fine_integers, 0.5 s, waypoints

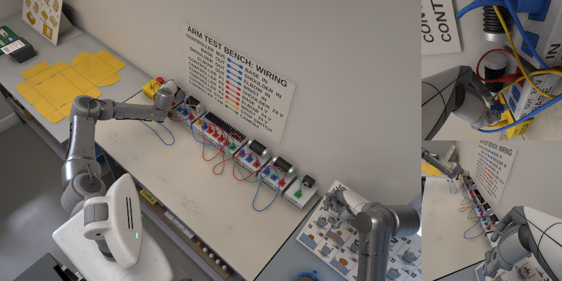R 562 -330 1122, -25 23 -94, 68 74 0, 10, tips 17 32 122, 18 70 124, 6 47 80, -11 43 71. L 722 633 895, 1 82 -57, -100 0 -1, 3, tips 16 -36 135, 17 -62 136, 7 -49 67, -12 -47 60. Base. Camera 1 -364 2058, 45 41 -79, 68 -73 0
56155,-33034,112167,-10190,-26239,-1821,1027,1662,3193,12209,1810,6988,12393,636,4693,8030,-1073,4343,7126,72177,63313,89497,-16438,16363,8462,347,1611,-3594,13457,1700,-6230,13603,715,-4893,6747,-1157,-4658,5960,0,0,0

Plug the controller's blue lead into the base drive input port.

56160,-33023,112163,-10187,-26227,-1820,1025,1682,3206,12188,1798,6924,12380,626,4717,8067,-1071,4341,7134,72359,63306,88525,-16640,15980,8370,0,1821,-5428,12907,2034,-4291,12870,711,-4896,6766,-1159,-4649,5957,3,9,0
